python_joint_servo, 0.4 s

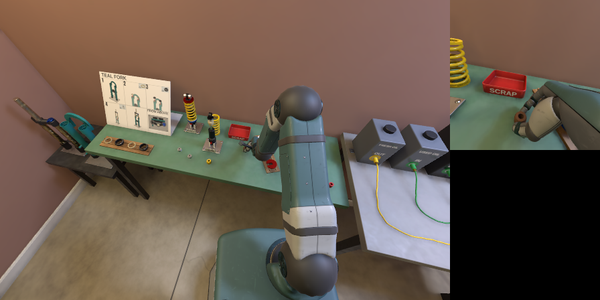R joints -5 50 116 -32 43, 616 86 19, 23 43 -87, 89 -46 0, 12, tips 15 27 124, 16 62 125, 6 45 62. Torso joints 655. Base. Camera 14 176 798, 60 3 -80, 4 -100 0
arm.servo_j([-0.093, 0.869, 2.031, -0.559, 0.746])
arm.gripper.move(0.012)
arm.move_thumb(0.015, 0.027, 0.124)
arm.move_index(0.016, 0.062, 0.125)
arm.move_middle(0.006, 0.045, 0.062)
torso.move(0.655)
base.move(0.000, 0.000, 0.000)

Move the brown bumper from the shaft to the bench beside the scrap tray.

arm.gripper.move(0.030)
arm.move_thumb(0.015, 0.016, 0.124)
arm.move_index(0.015, 0.077, 0.125)
arm.move_middle(0.006, 0.044, 0.067)
